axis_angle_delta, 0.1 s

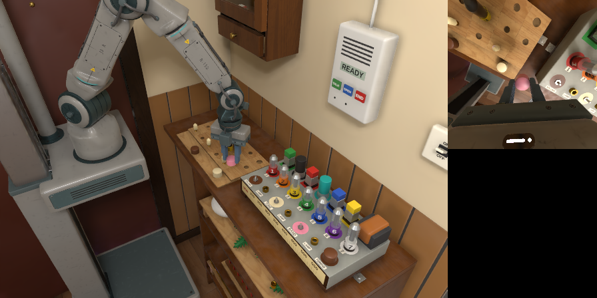R 415 -222 109, 0 0 -100, 60 -80 0, 30. Base. Camera 39 -954 776, 34 72 -61, 88 -46 -5

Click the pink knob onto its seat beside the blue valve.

position: 0.9 -6.6 0.4; rotation: -0.89 -0.41 -0.17 0.3; gripper: 0.0
base: 0.0 0.0 0.0
